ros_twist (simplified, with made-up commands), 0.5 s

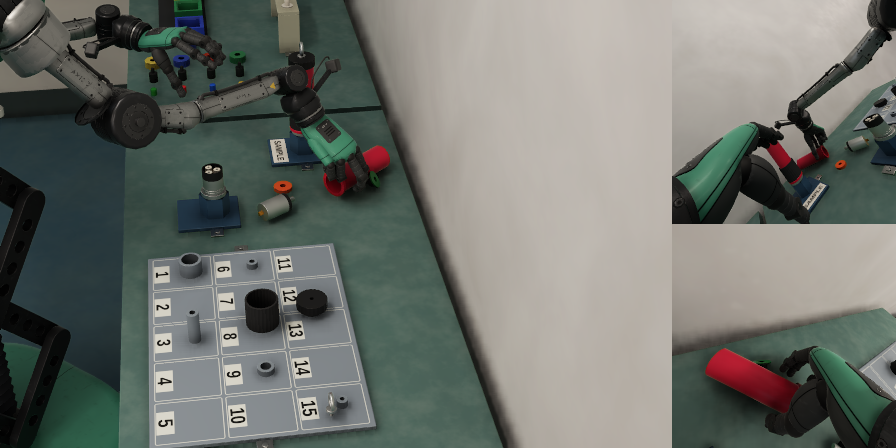R 515 -527 29, 25 8 -96, -13 -98 -12, 64, tips 15 8 125, 24 86 126, 7 86 125, -10 40 66, -21 39 59. L 477 -207 159, 10 -71 -70, -9 70 -71, 96, tips 15 12 123, 21 -106 124, 4 -106 125, -12 -107 122, -28 -104 102. Base. Camera -990 -1535 1184, 68 46 -58, 56 -83 0

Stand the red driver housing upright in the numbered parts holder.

right_twist: {linear: {x: -0.001, y: 0.001, z: -0.007}, angular: {x: 0.00, y: 0.00, z: 0.00}}
right_gripper: {position: 0.054}
right_thumb: {thumb_x: 0.000, thumb_y: 0.013, thumb_z: 0.000}
right_index: {index_x: 0.000, index_y: -0.008, index_z: 0.000}
right_middle: {middle_x: 0.000, middle_y: -0.010, middle_z: -0.001}
right_ring: {ring_x: 0.000, ring_y: 0.000, ring_z: 0.000}
right_little: {little_x: 0.000, little_y: 0.000, little_z: 0.000}
left_twist: {linear: {x: 0.000, y: 0.000, z: 0.000}, angular: {x: 0.00, y: 0.00, z: 0.00}}
left_gripper: {position: 0.096}
left_thumb: {thumb_x: 0.000, thumb_y: 0.000, thumb_z: 0.000}
left_index: {index_x: 0.000, index_y: 0.000, index_z: 0.000}
left_middle: {middle_x: 0.000, middle_y: 0.000, middle_z: 0.000}
left_ring: {ring_x: 0.000, ring_y: 0.000, ring_z: 0.000}
left_little: {little_x: 0.000, little_y: 0.000, little_z: 0.000}
cmd_vel: {linear: {x: 0.000, y: 0.000}, angular: {z: 0.000}}
